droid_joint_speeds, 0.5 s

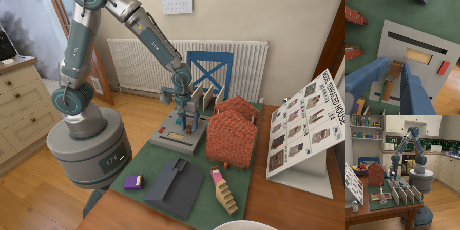R joints -33 25 121 -1 34 -66, 414 243 825, 1 -1 -100, -99 -16 -1, 34. Torso joints 87. Base. Camera 774 -278 1341, -52 63 -57, 81 58 -9

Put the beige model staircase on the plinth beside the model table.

[0.16, -0.30, 0.15, 0.02, 0.13, -0.53, 0.62, 0.000, 0.000, 0.000, 0.000]
